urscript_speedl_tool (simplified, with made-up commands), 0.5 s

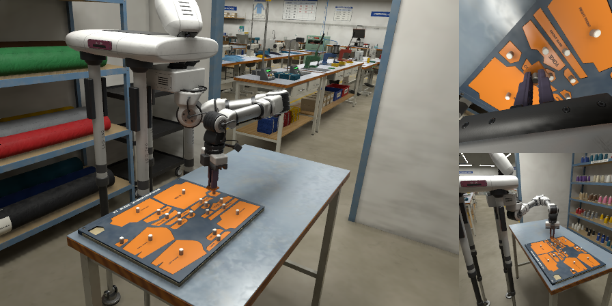R -29 536 1112, 0 100 0, 50 0 -87, 11. Base. Camera 622, 2 35 94, 100 -6 0

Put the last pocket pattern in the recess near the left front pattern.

speedl(in_tool([-0.274, 0.022, 0.005, 0.01, 0.00, 1.04]), a=5)
rq_move(255)
set_base([0.000, 0.000, 0.000])
